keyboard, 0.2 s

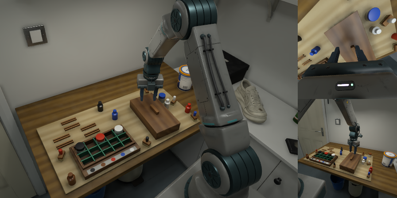R 56 677 795, 0 100 0, 99 0 13, 49. Base. Camera 787, 6 65 76, 100 -9 0

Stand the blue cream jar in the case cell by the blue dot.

> d29 f3 w37 e6
